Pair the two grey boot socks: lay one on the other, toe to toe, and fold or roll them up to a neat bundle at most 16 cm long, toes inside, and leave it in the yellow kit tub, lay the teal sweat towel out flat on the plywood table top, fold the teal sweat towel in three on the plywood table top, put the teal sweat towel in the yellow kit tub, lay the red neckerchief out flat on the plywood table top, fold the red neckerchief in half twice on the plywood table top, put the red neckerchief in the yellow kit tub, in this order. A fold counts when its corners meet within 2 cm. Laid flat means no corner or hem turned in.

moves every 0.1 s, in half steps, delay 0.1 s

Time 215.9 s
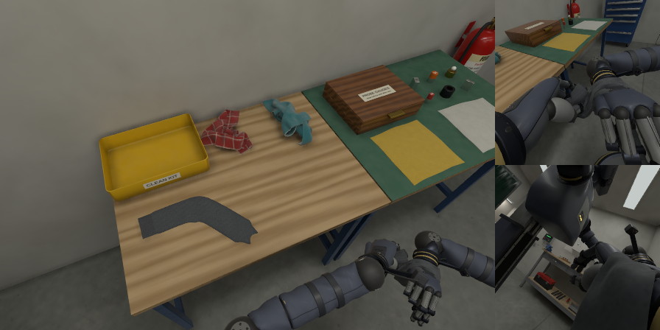C554 R606705276453547425474412462010t515535624i523559625m506559625r490540566l478539560e695696279 L602707309548586485466503406005t523451620i523401626m505460622r490457556l478458551e497668260

Lt493504502
Lr500501500
hold
hold
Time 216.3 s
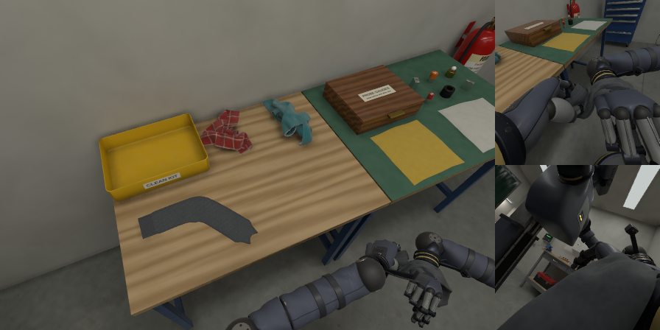C554 R606705276453547425473411462010t515535624i523559625m506559625r490540566l478539560e695696278 L602707309548586485466503406006t523451621i523401626m505460622r490457557l478458552e497668260

hold
hold
hold
hold
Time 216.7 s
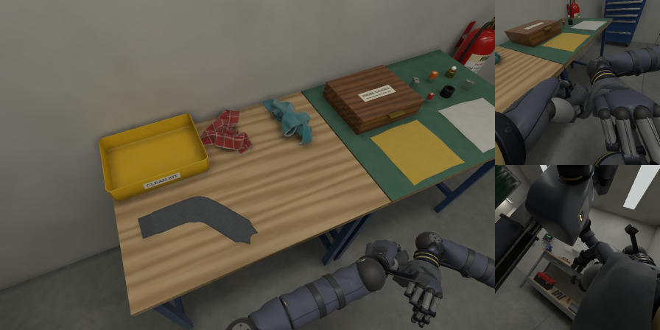C554 R606705276453547425474412462010t515535624i523559625m506559625r490540566l478539560e695696278 L602707309548586485466503406006t523451621i523401626m505460622r490458557l478458552e497668260

hold
hold
hold
hold
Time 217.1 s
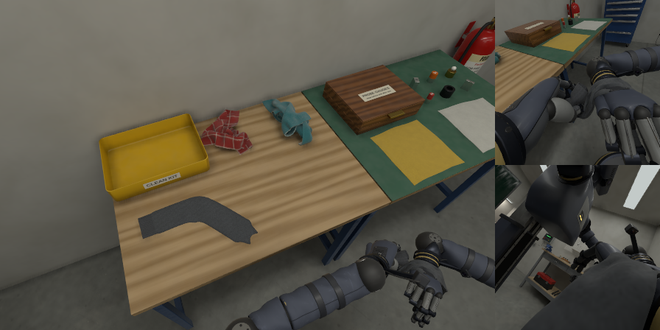C554 R606705276453547425474412462010t515535624i523559625m506559625r490540566l478539560e695696279 L602707309548586485466503406006t523451621i523401626m505460622r490458557l478458552e497668260

hold
hold
hold
hold
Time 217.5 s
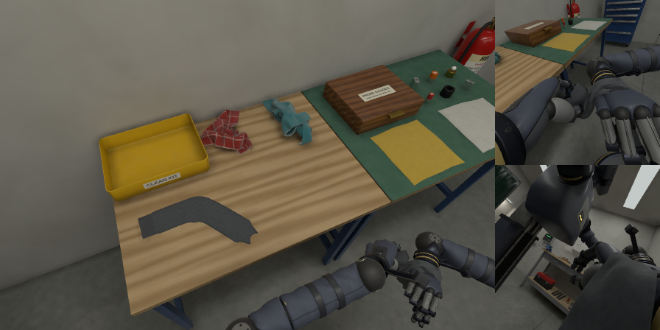C554 R606705276453547425474412462010t515535624i523559625m506559625r490540566l478539560e695696279 L602707309548586485466503406006t523451621i523401626m505460622r490458557l478458552e497668260

R496490501 L496490501
R491478504 L491478504
R482460508 L481462510
R476448513 L474448512
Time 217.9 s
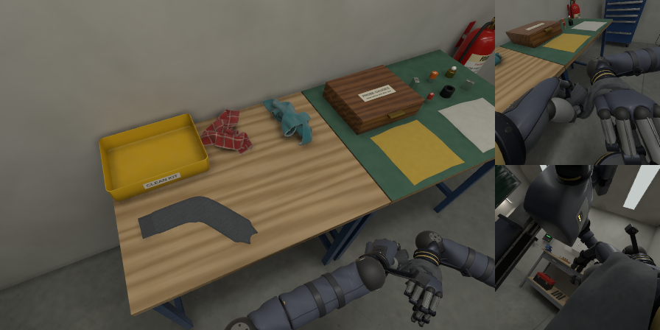C554 R605702276453547425473412462010t515535624i523559625m506559625r490540566l478539560e694696280 L601704310548586485466503406006t523451621i523401626m505460622r490458557l478458552e495665260

R472440513 L472438513
R469436515 L470434513
R469434515 L469434515
R469436515e477494535 L467436514e480452497
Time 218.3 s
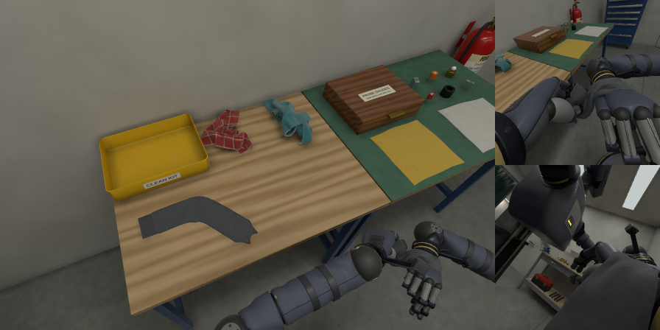C554 R599689279453547425473412461010t515535624i523559625m506559625r490540566l478539560e689696286 L595691313548586485466503406006t523451621i523401626m505460622r490458557l478458552e491656260

R465440516 L465440518
R458446518 L458446520
R451452523 L451454523
R446460527 L446460525
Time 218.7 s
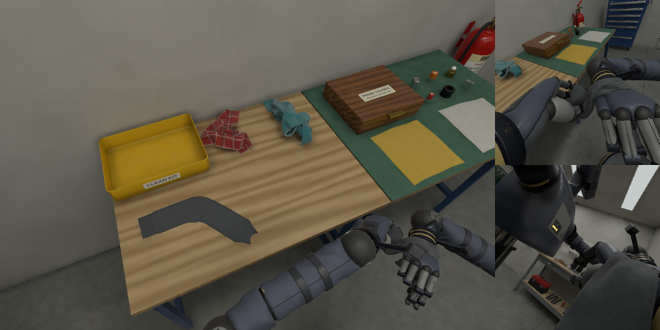C554 R591677283453547425474412461010t515535624i523559625m506559625r490540566l478539560e681696294 L587679317548586485466503406006t523451621i523401626m505460622r490458557l478458552e486648258

R443464529 L443462529
R443464529 L441464528
R442464526 L444464527
R442464526e443484537 L444464527
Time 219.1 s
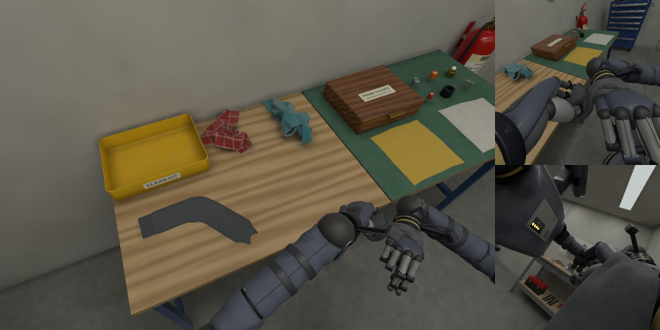C554 R578669289453547425474412462010t515535624i523559625m506559625r490540566l478539560e667695302 L574671323548586485466503406006t523451621i523401626m505460622r490458557l478458552e482645254

R446464527 L444466527
R450468525 L448470524
R463476517 L462476519
R474484512 L474484512
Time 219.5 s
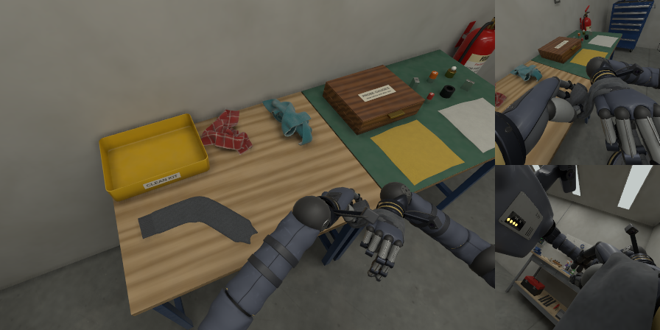C554 R567662294453546425474411462010t515535624i523559625m506559625r490540566l478539560e656691309 L563664328549586485466503406006t523451621i523401626m505460622r490458557l478458552e481643253

R488492505 L488492505
hold
hold
hold
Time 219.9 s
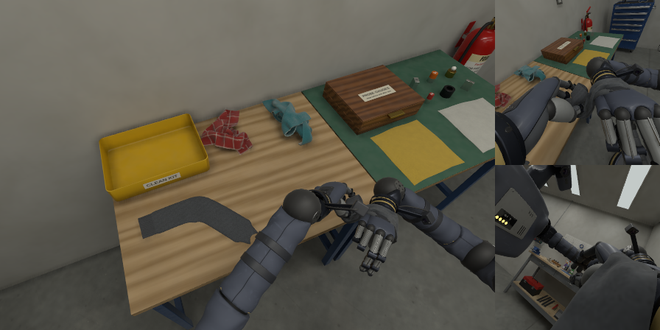C554 R565660295453547425473412462010t515535624i523559625m506559625r490540566l478539560e654691309 L561662329548586485466503406006t523451621i523401626m505460622r490458557l478458552e480643252

hold
hold
R502500500
hold
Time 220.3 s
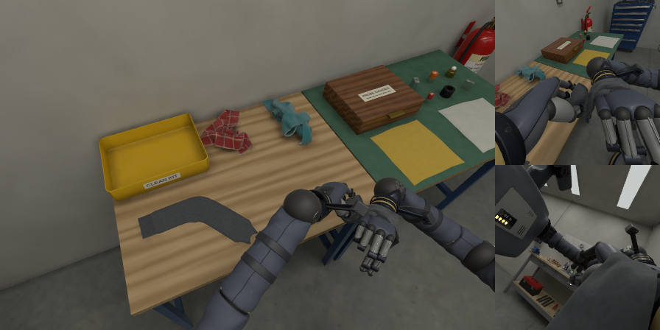C554 R565660295453547425473412462010t515535624i523559625m506559625r490540566l478539560e654691309 L561662329548586485466503406006t523451621i523401626m505460622r490458557l478458552e480643253

hold
hold
hold
B504500502
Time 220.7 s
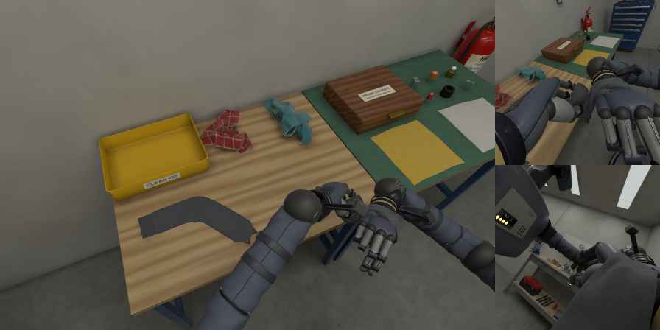C554 R565660295453547425474411462010t515535624i523559625m506559625r490540566l478539560e654691309 L561662329548586485466503406006t523451621i523401626m505460622r490458557l478458552e480643253

B514500506
B528500512
B542501518
B552501523
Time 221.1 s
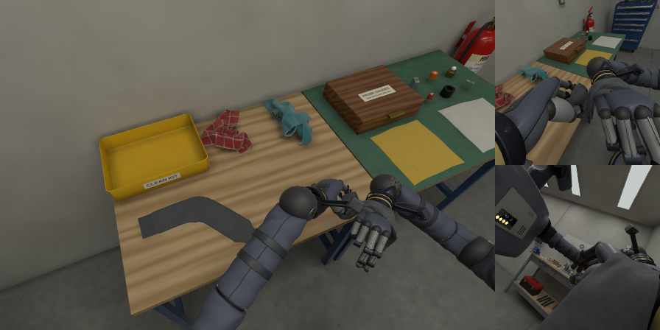C554 R560660301454547424475412461010t515535624i523559625m506559625r490540566l478539560e646691321 L555662334548586487468503405006t523451621i523401626m505460622r490458557l478458552e474643258

B559501525
L498500500 B561501526
B560502526
B555501524
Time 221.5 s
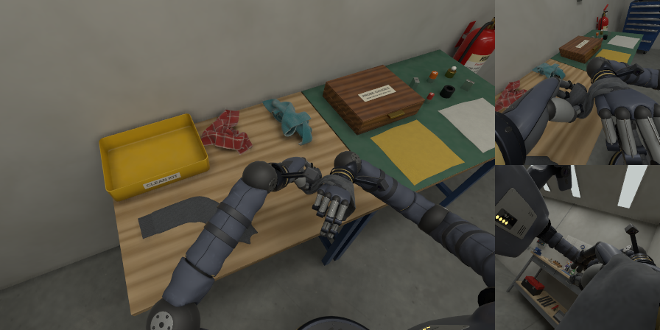C554 R541660321460546421477411459010t515535624i523559625m506559625r490540566l478539560e626691346 L534662354550586490475503403006t523451621i523401626m505459622r490458557l478458552e459643271

B547501519
B536501515
B522500510
hold
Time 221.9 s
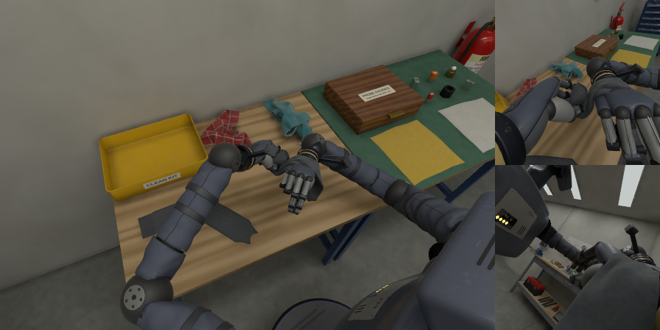C554 R526661334465546419480411458010t515535624i523559625m506559625r490540566l478539560e612691361 L517663367550586493481503402006t523451621i523401626m505459623r490458557l478458552e450643278

hold
hold
hold
L497502503
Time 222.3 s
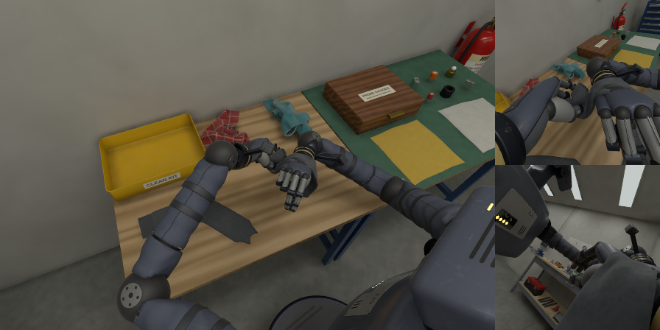C554 R527660334465547419480412458010t515535624i523559625m506559625r490540566l478539560e612691361 L517662366550586493481503402006t523451621i523401626m505459623r490458557l478458552e450643278

hold
hold
hold
hold
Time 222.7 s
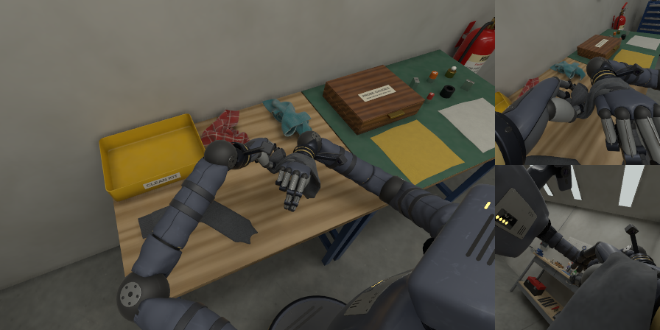C554 R526660334465547419480412458010t515535624i523559625m506559625r490540566l478539560e612691361 L517662366550586493481503402006t523451621i523401626m505459623r490458557l478458552e450643278

hold
hold
hold
hold
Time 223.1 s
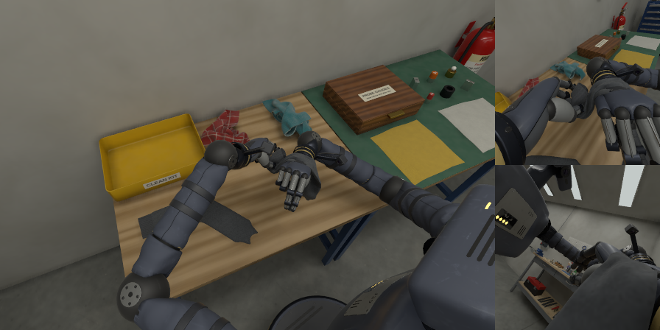C554 R526660334465547419480411458010t515535624i523559625m506559625r490540566l478539560e612691361 L517662366550586493481503402006t523451621i523401626m505459623r490458557l478458552e450643278

hold
hold
hold
hold
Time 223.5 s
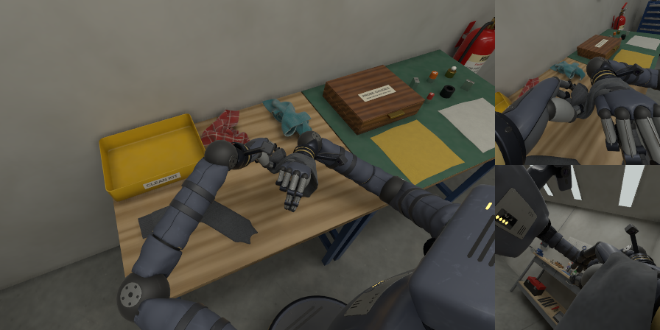C554 R526660334465547419480412458010t515535624i523559625m506559625r490540566l478539560e612691361 L517662366550586493481503402006t523451621i523401626m505459623r490458557l478458552e450643278

hold
hold
hold
hold
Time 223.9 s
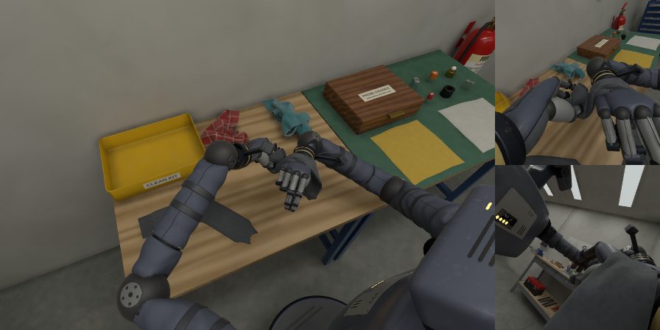C554 R526660334465547419480412458010t515535624i523559625m506559625r490540566l478539560e612691361 L517662366550586493481503402006t523451621i523401626m505459623r490458557l478458552e450643278

hold
hold
hold
hold
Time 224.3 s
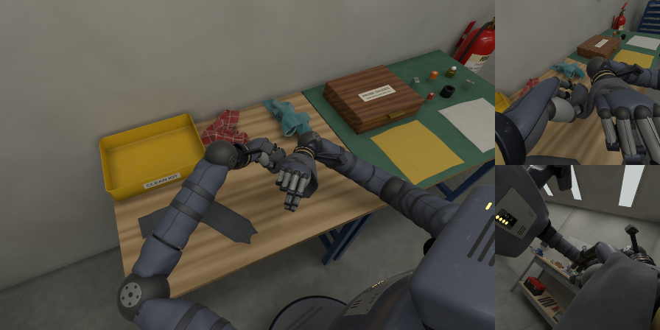C554 R526660334465547419480412458010t515535624i523559625m506559625r490540566l478539560e612691361 L517662366550586493481503402006t523451621i523401626m505459623r490458557l478458552e450643278

hold
hold
hold
hold
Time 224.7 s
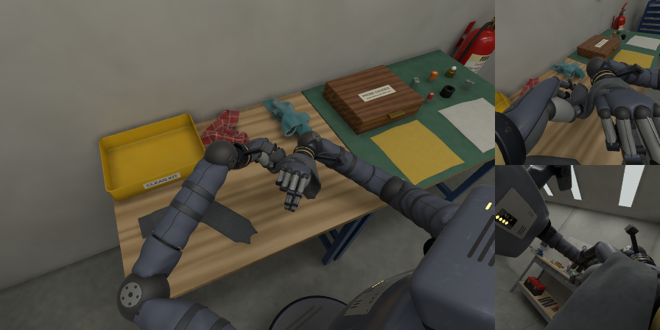C554 R526660334465547419480412458010t515535624i523559625m506559625r490540566l478539560e612691361 L517662366550586493481503402006t523451621i523401626m505459623r490458557l478458552e450643278

hold
hold
hold
hold
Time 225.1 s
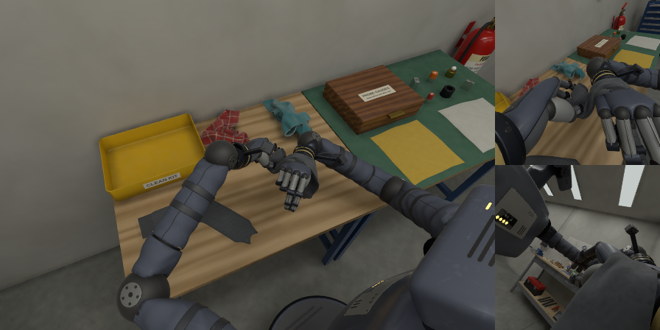C554 R526660334465547419480412458010t515535624i523559625m506559625r490540566l478539560e612691361 L517662366550586493481503402006t523451621i523401626m505459623r490458557l478458552e450643278

hold
hold
hold
hold
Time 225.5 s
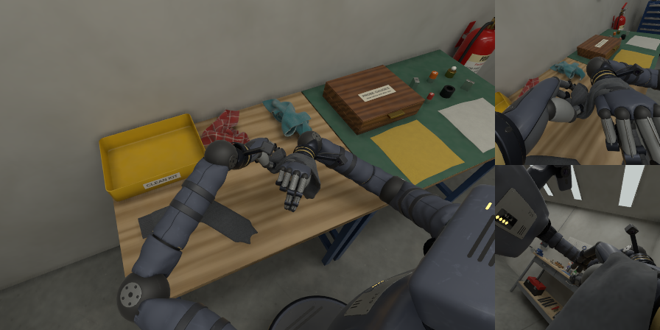C554 R526660334465547419480412458010t515535624i523559625m506559625r490540566l478539560e612691361 L517662366550586493481503402006t523451621i523401626m505459623r490458557l478458552e450643278

hold
hold
hold
hold
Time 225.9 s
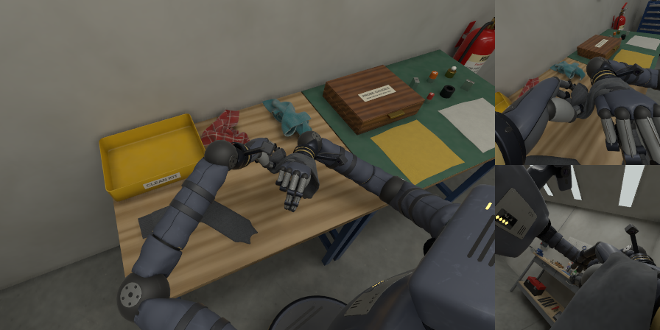C554 R526660334465547419480412458010t515535624i523559625m506559625r490540566l478539560e612691361 L517662366550586493481503402006t523451621i523401626m505459623r490458557l478458552e450643278

hold
hold
hold
hold
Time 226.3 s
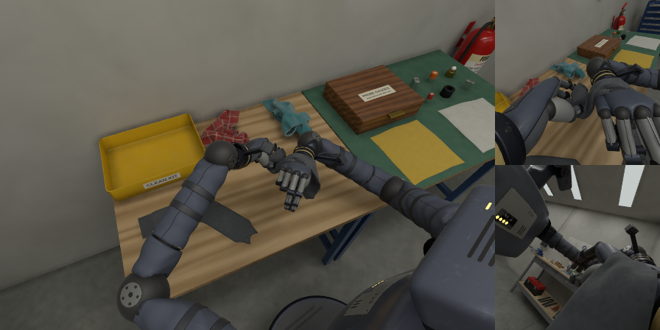C554 R526660334465547419480412458010t515535624i523559625m506559625r490540566l478539560e612691361 L517662366550586493481503402006t523451621i523401626m505459623r490458557l478458552e450643278

hold
hold
R502508500502500499500 L498490500502498500500
R502518500504502499500 L498476500504494501500
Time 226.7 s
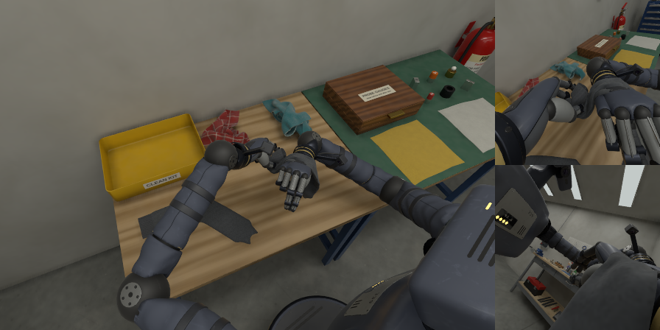C554 R526660334465547419480412458010t515535624i523559625m506559625r490540566l478539560e612691362 L517662366550586493481503402006t523451621i523401626m505459623r490458557l478458552e449642278

R503532503507504498500 L496458499507490504500
R507544504511504497500 L494444499509486504500
R509552506514504495500 L494432499511484505500
R507554506514506495500 L494430499511484505500
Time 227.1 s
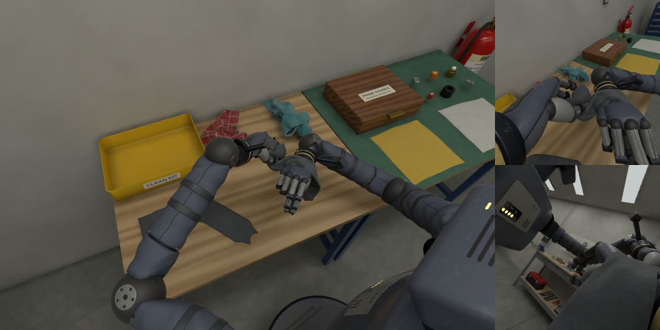C554 R527669335464552423477415453010t515535624i523559625m506559625r490540566l478539560e616692360 L516652367548588502489508401007t523452621i523401626m505459623r490458557l478458552e448636277

R508554508514506493500 L494428499511484505500
R512554509514506493500e531498500 L492430500511484505500e498454491
R519550515517508492500 L489430503513484505500
R526544521519510490500 L484432504513482505500
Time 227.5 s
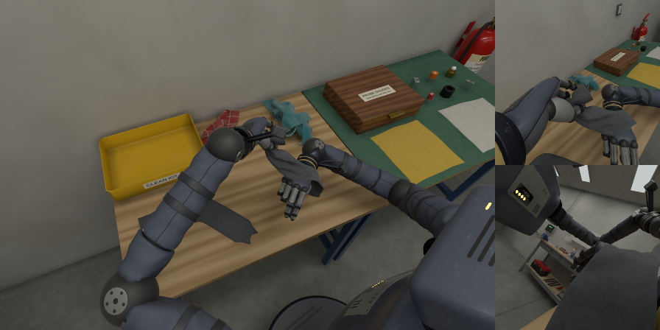C554 R529681337463562430471421446010t515535624i523559625m506559625r490540566l478539560e622692360 L514637367544589515500517401007t523452621i523401626m505459623r490458557l478458552e448627275

R532540527519512490500 L482432506513480505500
R538538530519514488500t500496500i500504500m500504500 L480434507513480505500
R539534533518516488500t500487500i500512500m500512500 L480440507513482505500
R541528535518518488500t500480500i500516500m500520500 L483448508513484505500
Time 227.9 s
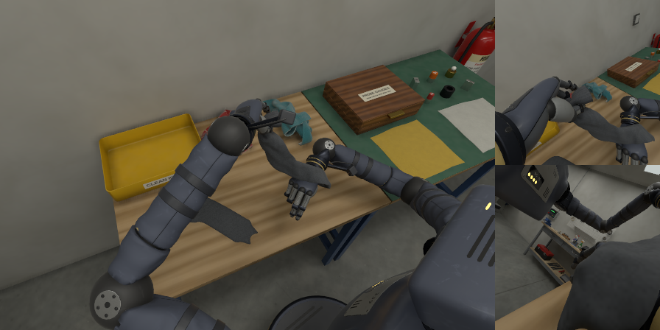C554 R536690344463574443459432439014t515532624i523562625m506562625r490540566l478539560e633689360 L510623369537588530513526404007t523452621i523401626m505459623r490458557l478458552e449620274

R540516537516522487500t500479500i500519500m500519500 L488464505509488504500
R542504539512526486500i500514500m500513500 L493480502
R543494540509530488500e574460494
R543490540509534490500e577454491 L500498500
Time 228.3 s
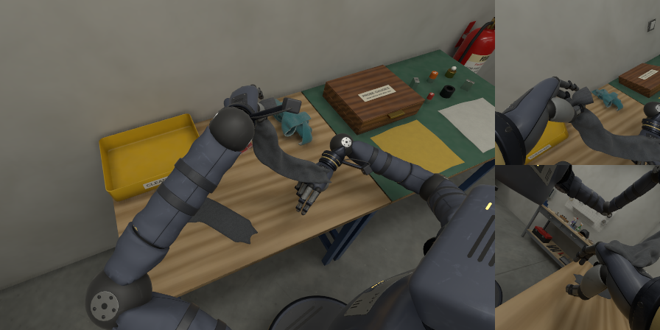C554 R545693353461582458443443441058t515510625i523583626m506583625r490540566l478539560e647683359 L507616370533587536519532407007t523452621i523401626m505459623r490458557l478458552e449617273

R543488540509534490500
R543490542507534489500
R543488542507534489500
R543488542507534489500t500505500i500496500m500496500 L500500500500498500500
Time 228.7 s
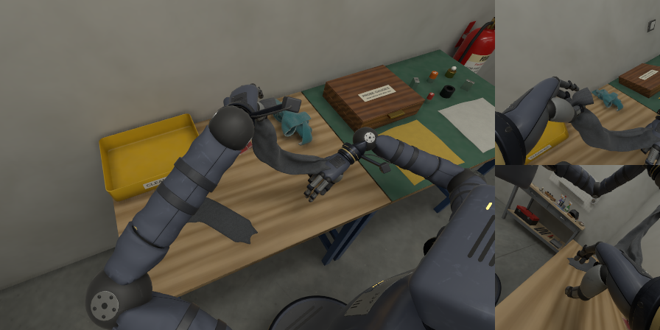C554 R554691362459587473425451455060t515509625i523584626m506584625r490540566l478539560e662672356 L507616370533587536519532407007t523452621i523401626m505459623r490458557l478458552e449617274

R540490539507534489500m500495500
R536490536506534491500t500502500i501500500m500499500
R531490531504534493500t500506500i500498500m500498500r500500499l501500499
R526488527501536496500t500501500r500501500l501500500
